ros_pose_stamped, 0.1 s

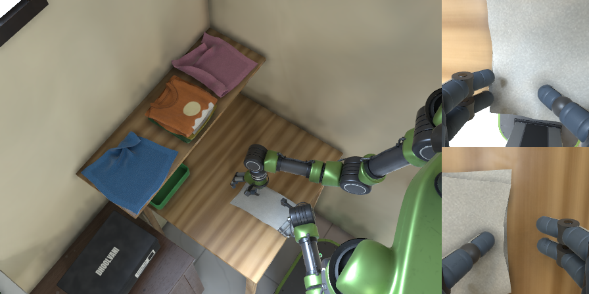R 544 -25 830, 40 25 -88, 90 9 44, 40, tips 0 -29 145, 12 28 147, -12 28 147. L 315 -2 825, 20 23 -95, -7 -97 -25, 41, tips 0 30 145, 12 -28 147, -12 -28 146. Base. Camera 187 497 2493, 29 -34 -90, -81 -58 -4
right_pose: {position: {x: 0.5439, y: -0.0253, z: 0.8300}, orientation: {x: 0.632, y: 0.736, z: 0.233, w: 0.074}}
right_gripper: {position: 0.0399}
right_thumb: {thumb_x: 0.0000, thumb_y: -0.0288, thumb_z: 0.1453}
right_index: {index_x: 0.0115, index_y: 0.0282, index_z: 0.1467}
right_middle: {middle_x: -0.0115, middle_y: 0.0282, middle_z: 0.1466}
left_pose: {position: {x: 0.3148, y: -0.0016, z: 0.8251}, orientation: {x: -0.987, y: 0.047, z: -0.094, w: 0.123}}
left_gripper: {position: 0.0413}
left_thumb: {thumb_x: 0.0000, thumb_y: 0.0304, thumb_z: 0.1453}
left_index: {index_x: 0.0115, index_y: -0.0280, index_z: 0.1468}
left_middle: {middle_x: -0.0115, middle_y: -0.0279, middle_z: 0.1465}
base: {forward: 0.0000, left: 0.0000, turn_left: 0.000}

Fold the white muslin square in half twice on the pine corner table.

right_pose: {position: {x: 0.5398, y: -0.0241, z: 0.8293}, orientation: {x: 0.632, y: 0.736, z: 0.233, w: 0.073}}
right_gripper: {position: 0.0419}
right_thumb: {thumb_x: 0.0000, thumb_y: -0.0300, thumb_z: 0.1455}
right_index: {index_x: 0.0115, index_y: 0.0284, index_z: 0.1468}
right_middle: {middle_x: -0.0115, middle_y: 0.0291, middle_z: 0.1463}
left_pose: {position: {x: 0.3098, y: 0.0002, z: 0.8234}, orientation: {x: -0.987, y: 0.044, z: -0.091, w: 0.128}}
left_gripper: {position: 0.0445}
left_thumb: {thumb_x: 0.0000, thumb_y: 0.0333, thumb_z: 0.1465}
left_index: {index_x: 0.0115, index_y: -0.0289, index_z: 0.1467}
left_middle: {middle_x: -0.0115, middle_y: -0.0280, middle_z: 0.1464}
base: {forward: -0.0001, left: 0.0000, turn_left: 0.000}
